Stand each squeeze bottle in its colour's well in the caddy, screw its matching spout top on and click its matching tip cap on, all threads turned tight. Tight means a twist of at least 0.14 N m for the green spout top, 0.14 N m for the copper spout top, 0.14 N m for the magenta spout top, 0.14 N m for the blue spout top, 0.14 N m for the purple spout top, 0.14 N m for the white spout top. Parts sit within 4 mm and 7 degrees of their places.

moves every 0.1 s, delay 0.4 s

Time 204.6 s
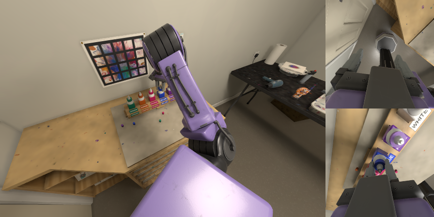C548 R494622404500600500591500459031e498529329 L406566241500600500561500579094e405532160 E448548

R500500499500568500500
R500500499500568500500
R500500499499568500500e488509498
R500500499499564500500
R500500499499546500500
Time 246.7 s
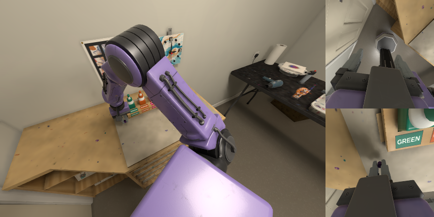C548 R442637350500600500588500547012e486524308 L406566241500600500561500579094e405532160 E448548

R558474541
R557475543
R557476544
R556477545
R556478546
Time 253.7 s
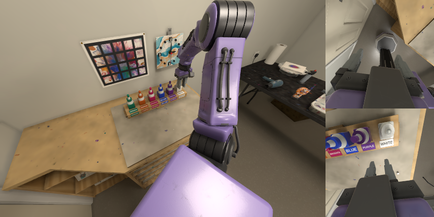C548 R531616400500600500588500547028e531517328 L406566241500600500561500579094e404532160 E448548

R551529465e506506509
R546526468e511506508
R538521473e511506508
R525513483e508504505
R513506491
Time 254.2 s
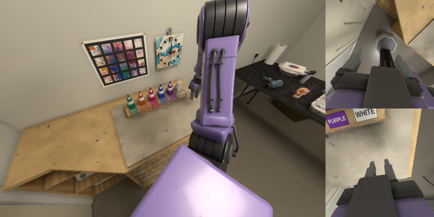C548 R552628385500600500588500547028e529516327 L406566241500600500561500579094e405532160 E448548

hold
hold
hold
hold
R501511501
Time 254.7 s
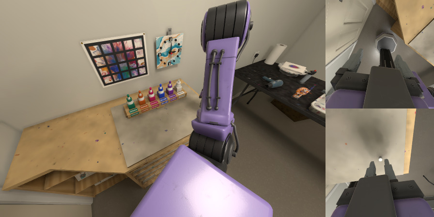C548 R566636375500600500588500547028e533518330 L406566241500600500561500579094e404532160 E448548

R501521501
R501528501
R501526501
R500518500
R500510500
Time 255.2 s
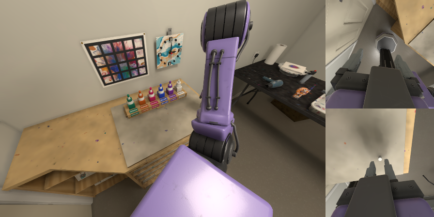C548 R567636375500600500588500547028e533519330 L406566241500600500561500579094e405532160 E448548

R500504499
hold
hold
R500500500500500500472
hold
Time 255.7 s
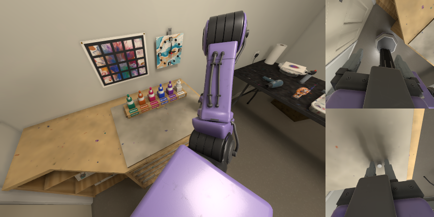C548 R567645375500600500588500547028e536523335 L406566241500600500561500579094e404532160 E448548

hold
hold
hold
hold
R497487504
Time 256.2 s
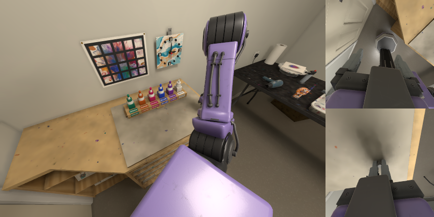C548 R567646375500600500588500547012e537523335 L406566241500600500561500579094e405532160 E448548

R492474509
R482463521
R472459531
R464459541
R461461545e472501499
R459463547e475504502
R459464548e479507505
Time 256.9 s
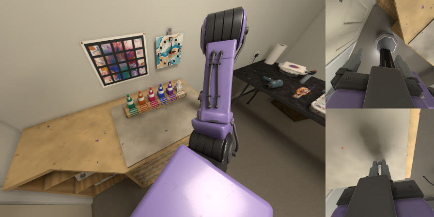C548 R565640378500600500588500547012e533521333 L406566241500600500561500579094e404532160 E448548

R458465548e484510508
R458466548e487513511
R457468549
R458471548
R464478543
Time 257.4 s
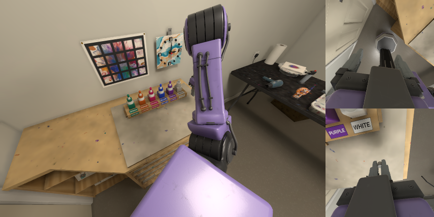C548 R549623396500600500588500547012e522521332 L406566241500600500561500579094e405532160 E448548

R471486535
R481492524
R487496514
R494498507
hold
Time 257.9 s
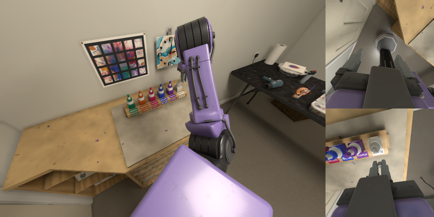C548 R532611416500600500588500547012e518528338 L406566241500600500561500579094e405532160 E448548

hold
hold
R501504500
R501508500
R501511500
